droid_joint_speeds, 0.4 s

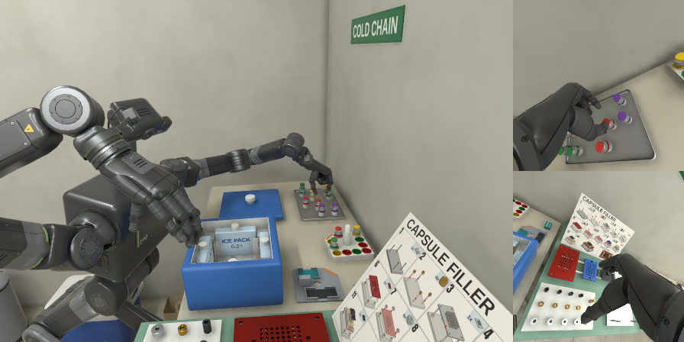R joints 22 127 34 109 121 -81 36, 378 -301 359, 0 0 -100, 100 0 0, 96, tips 15 -12 123, 21 106 124, 4 106 125, -13 107 122, -28 104 102. L joints 79 65 -48 97 53 -89 50, 574 441 96, 1 0 -100, -88 -48 -1, 17, tips 15 -24 124, 15 -70 125, 6 -43 74, -10 -41 66, -22 -39 59. Torso joints 159. Base. Camera 661 -688 628, -27 89 -36, 96 27 -6

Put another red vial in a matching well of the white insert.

[0.00, 0.00, 0.00, 0.00, 0.00, 0.00, 0.00, 0.00, 0.000, 0.000, 0.000, 0.000, 0.000, 0.000, 0.000, 0.000, 0.000, 0.000, 0.000, 0.000, 0.000, 0.000, 0.000, -0.15, 0.13, 0.01, 0.06, 0.04, 0.18, -0.01, 0.82, 0.000, 0.000, 0.000, 0.000, 0.000, 0.000, 0.000, 0.000, 0.000, 0.000, 0.000, 0.000, 0.000, 0.000, 0.000, 0.000, 0.000, 0.000, 0.000]
